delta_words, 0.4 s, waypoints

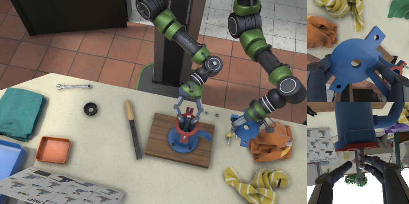R 139 1048 468, -14 28 -95, 99 -1 -15, 25, tips 0 -22 145, 12 20 146, -12 21 147. L 344 1035 431, -18 98 -9, -92 -20 -33, 66, tips 0 43 143, 12 -42 145, -12 -38 144. Camera 1277, 1 89 46, 100 -1 0

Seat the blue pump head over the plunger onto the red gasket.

R left 11 up 20 away 44 tipaway 3 ccw 4 open 4t500498500i500502500m500502500 L left 79 up 47 away 14 tipaway 0 close 15t500471494i500521498m500514499
